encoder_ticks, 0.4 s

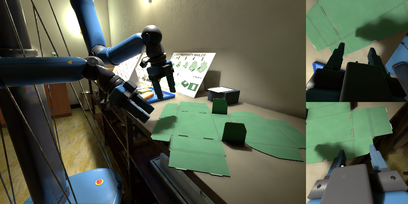R joints -28 -26 116 -37 -51 50, 423 -154 83, 77 -12 -63, -16 -99 0, 60. L joints -33 12 98 -12 -98 -23, 493 3 110, 27 7 -96, -76 -60 -26, 60. Torso joints 738. Base. Camera 457 -604 272, -3 95 -32, 100 3 0
1734,1755,3366,1629,1464,2618,60,1673,2179,3161,1911,931,1790,60,738,0,0,2048

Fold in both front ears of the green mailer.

1855,1818,3423,1877,1305,2373,60,1745,2195,3159,1971,887,1848,60,738,0,0,2048
